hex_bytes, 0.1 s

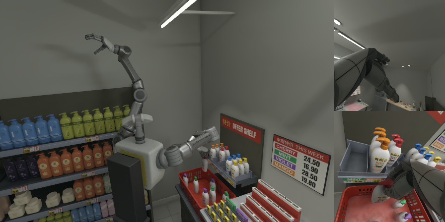R 312 877 1509, 8 98 16, 97 -4 -23, 18, tips 16 34 134, 25 69 135, 7 68 134, -11 46 60. L -512 -187 1270, -98 17 -11, 6 77 64, 104, tips 9 10 133, 25 -112 135, 6 -113 135, -11 -113 131. Base. Camera 1855, -2 25 97, 100 7 0

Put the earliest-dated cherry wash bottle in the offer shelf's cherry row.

7E78AA6CD80B7F67FFF87800800800800800800800800800800800800800800800800800800000800800800800800800800800800800800800800800800
